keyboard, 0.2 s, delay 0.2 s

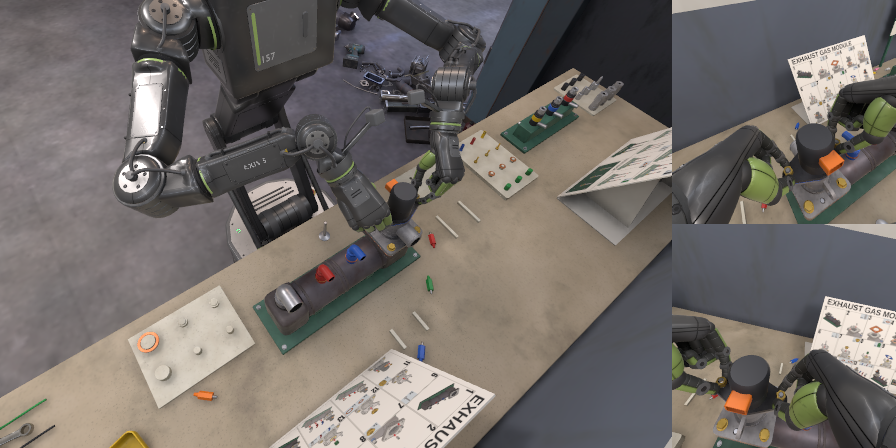R 129 609 397, 38 90 21, 47 1 -88, 2, tips 16 35 124, 16 59 125, 6 44 68, -10 41 60, -22 40 54. L 211 610 456, -38 90 -21, -47 0 88, 2, tips 14 -35 124, 16 -60 125, 7 -45 64, -10 -42 58, -22 -41 52. Base. Camera 821, 5 85 53, 100 -6 0

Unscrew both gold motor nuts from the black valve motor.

R> r1 s2 q15 x2 thumb 0 1 0 ring 0 0 -1 L> a1 r1 w1 q15 x2 thumb 0 1 0
